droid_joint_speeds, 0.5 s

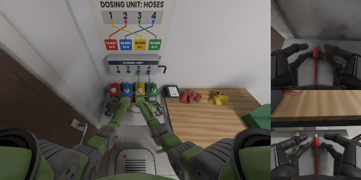R joints -21 9 24 40 92 118 -14, 486 -243 28, 0 -80 -61, -100 0 0, 37, tips 18 -27 131, 18 27 131, -18 23 147, -18 -23 147. L joints -16 6 21 51 94 116 -19, 485 275 27, -1 76 -65, 100 1 0, 37, tips 18 26 131, 18 -26 131, -18 -23 147, -18 23 147. Torso joints 741. Base. Head 0 52. Camera 108 0 841, 61 0 -79, 0 -100 0

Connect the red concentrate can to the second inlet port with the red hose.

[0.00, -0.02, 0.02, 0.02, -0.01, 0.01, -0.02, 0.71, 0.000, 0.000, 0.000, 0.000, 0.000, 0.000, 0.000, 0.000, 0.000, 0.000, 0.000, 0.000, 0.00, -0.01, 0.01, 0.01, -0.01, 0.01, -0.01, 0.71, 0.000, 0.000, 0.000, 0.000, 0.000, 0.000, 0.000, 0.004, -0.002, 0.000, 0.000, 0.000, 0.000, 0.000, 0.000, 0.000, 0.00, 0.00]
